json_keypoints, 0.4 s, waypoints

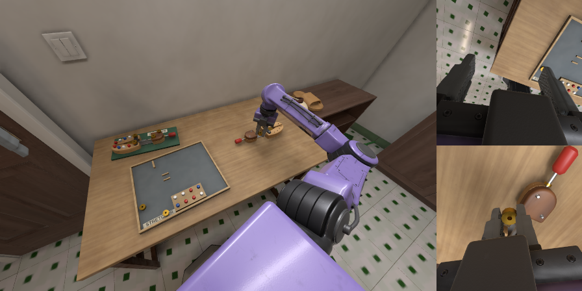R 389 -550 89, 0 1 -100, 92 39 1, 22. L 600 240 317, 0 0 -100, 0 -100 0, 94. Base. Head -39 49. Camera 111 -50 598, 51 -41 -75, -63 -78 0
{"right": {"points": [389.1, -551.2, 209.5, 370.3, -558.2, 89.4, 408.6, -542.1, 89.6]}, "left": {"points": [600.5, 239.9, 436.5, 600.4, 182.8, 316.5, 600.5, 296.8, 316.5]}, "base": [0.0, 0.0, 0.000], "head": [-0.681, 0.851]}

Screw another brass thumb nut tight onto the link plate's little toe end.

{"right": {"points": [383.2, -629.1, 191.9, 374.9, -634.7, 71.9, 391.8, -623.8, 71.9]}, "left": {"points": [600.4, 240.1, 436.5, 600.4, 183.1, 316.5, 600.4, 297.1, 316.5]}, "base": [0.0, 0.1, 0.000], "head": [-0.680, 0.851]}
